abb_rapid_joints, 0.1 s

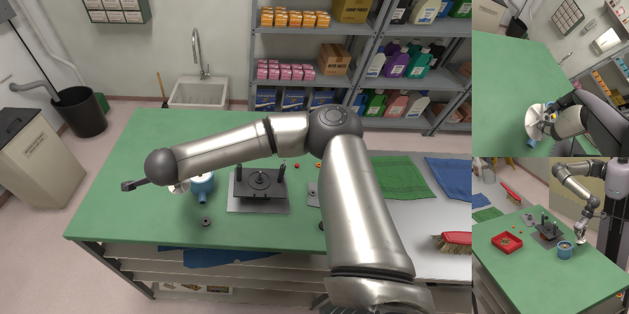R joints 104 30 70 108 -121 -78 101, 519 -26 120, 0 0 -100, 96 -29 0, 4, tips 13 28 104, 14 52 105, 6 38 53, -8 36 47. Torso joints 829. Base. Head -22 48. Camera 124 -31 621, 62 -25 -74, -38 -93 0
MoveAbsJ [103.7,29.8,69.9,108.0,-120.6,-78.2,101.1], vmax, fine, tool0;
g_MoveTo 3.9;
Set_thumb [13.2,28.0,104.1];
Set_index [13.6,51.6,105.0];
Set_middle [5.9,37.5,53.1];
Set_ring [-8.2,35.5,46.9];
Set_torso [829.4];
Set_base [0.0,0.0,0.0];
Set_head [-22.1,47.9];

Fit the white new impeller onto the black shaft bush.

MoveAbsJ [109.0,42.7,71.3,115.8,-117.7,-77.0,91.0], vmax, fine, tool0;
g_MoveTo 0.0;
Set_thumb [14.7,39.6,100.3];
Set_index [14.9,41.4,101.6];
Set_middle [5.9,37.6,53.1];
Set_ring [-8.2,35.6,46.7];
Set_base [-0.1,0.2,0.0];
